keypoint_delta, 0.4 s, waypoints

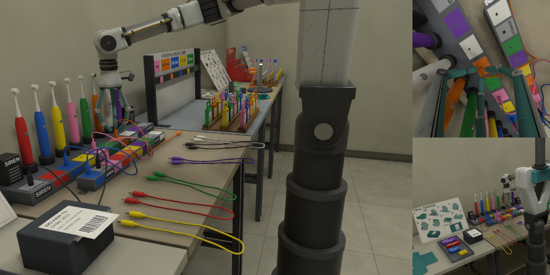R -326 315 1088, 0 100 0, 22 0 -98, 22, tips 0 -18 199, 15 9 199, -15 9 199. Base. Camera 391, 0 31 95, 100 1 0

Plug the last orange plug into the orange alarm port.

R507415497508497511502502520t500500500i501501500m501500500 B500500500
